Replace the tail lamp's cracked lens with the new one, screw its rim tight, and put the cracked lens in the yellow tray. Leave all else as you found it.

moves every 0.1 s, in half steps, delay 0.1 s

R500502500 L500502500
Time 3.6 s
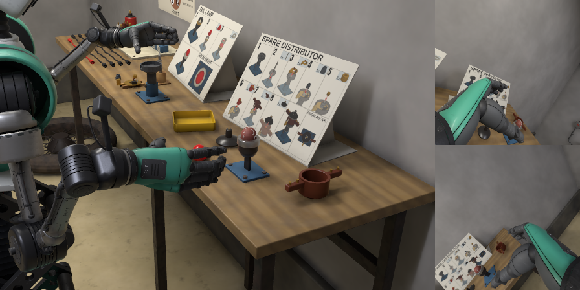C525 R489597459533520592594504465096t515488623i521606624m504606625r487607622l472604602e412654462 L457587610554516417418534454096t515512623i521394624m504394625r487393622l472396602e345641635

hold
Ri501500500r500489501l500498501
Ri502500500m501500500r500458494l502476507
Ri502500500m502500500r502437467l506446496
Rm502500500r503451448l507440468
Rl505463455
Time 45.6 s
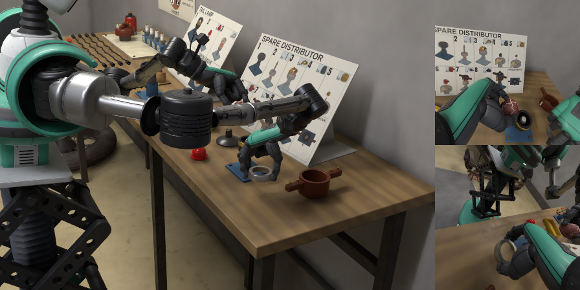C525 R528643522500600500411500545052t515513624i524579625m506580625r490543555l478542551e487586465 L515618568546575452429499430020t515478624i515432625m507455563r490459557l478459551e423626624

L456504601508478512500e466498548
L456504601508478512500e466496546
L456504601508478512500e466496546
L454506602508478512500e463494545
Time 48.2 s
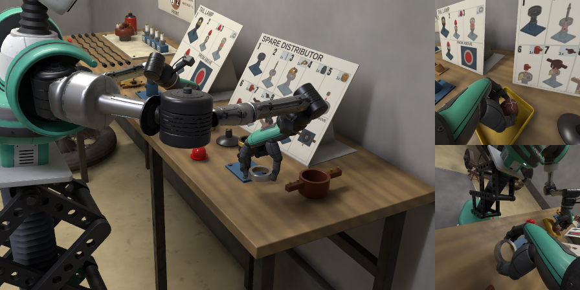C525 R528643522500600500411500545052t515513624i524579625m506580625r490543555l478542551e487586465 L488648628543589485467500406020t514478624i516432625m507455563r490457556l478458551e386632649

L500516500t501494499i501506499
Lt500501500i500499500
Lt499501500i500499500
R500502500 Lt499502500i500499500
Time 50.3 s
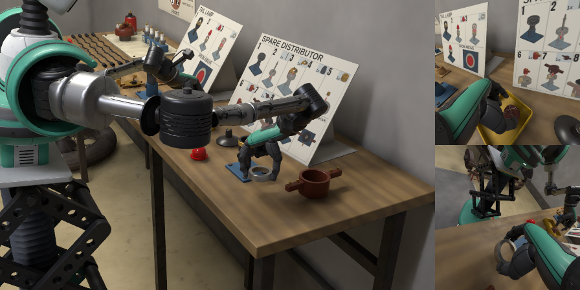C525 R527643522500600500411500545052t515513624i524579625m506580625r490543555l478542551e487586465 L488640627543589485466500406031t515485624i515422625m507456574r490460566l479461560e389629650

L480484416491524486500t500503500i500498500
L480498409490526484500i500498500
L481502407490528484500t500504500i500496500e484516491
L481504407488528485500t500502500i500498500e488514491
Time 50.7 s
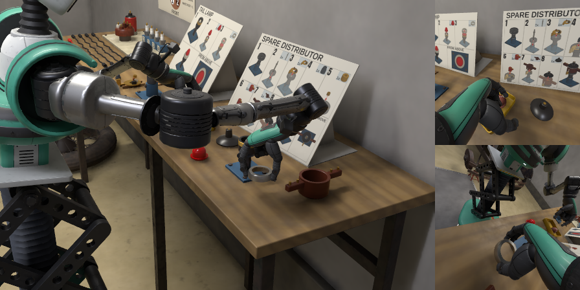C525 R527643522500600500411500545052t515513624i524579625m506580625r490543555l478542551e487586465 L485635610548583472451499413036t515488624i515419625m507456574r490460566l479461560e388632648

L481504407488528485500t500504500i500496500
L482506409490528484500t500502500i500498500
L484520421491524486500t500504500i500496500
L487534439492518490500t500502500i500498500
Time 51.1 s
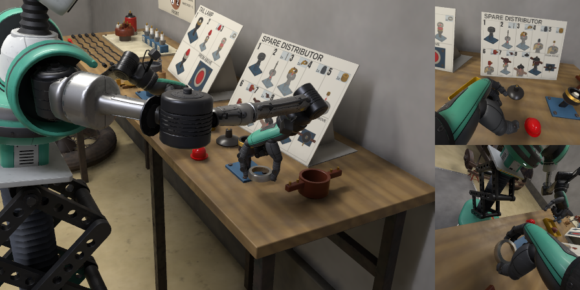C525 R528643522500600500411500545052t515513624i524579625m506580625r490543555l478542551e487586465 L481635589549575456434499425041t515492624i515415625m507456574r490460566l479461560e386636645

L492536465495512493500t500503500i500497500
L497532486
L499522496
L500512500498500501500
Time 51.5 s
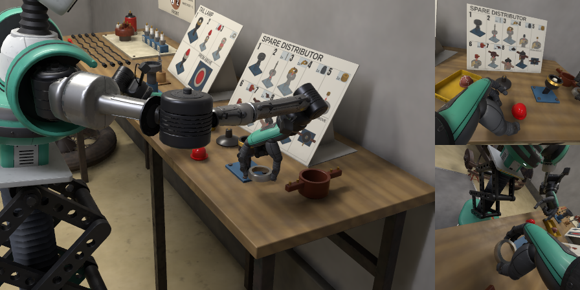C525 R527643522500600500411500545052t515513624i524579625m506580625r490543555l478542551e487586465 L480642579548571449427501432046t515495624i515411625m507456574r490460566l479461560e381640643

L500506500
L500504500
hold
hold
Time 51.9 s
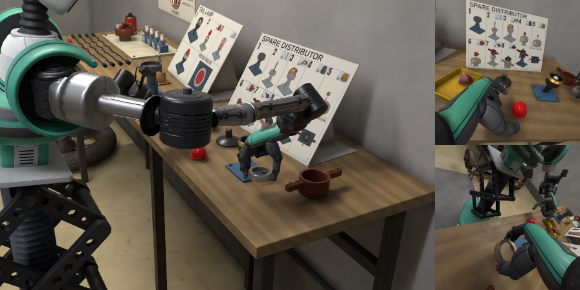C525 R527643522500600500411500545052t515513624i524579625m506580625r490543555l478542551e487586465 L480643579548571448427500432047t515495624i515411625m507456574r490460566l479461560e380640643

hold
L508512493t500497500i500503500
L517522488t501492500i501508500m500500499r500500499l500500499
L522526484t500496500i500504500m500500501r500500501l500499500e519506487
L521526482t500493500i500507500m500500499r500500499l500500499
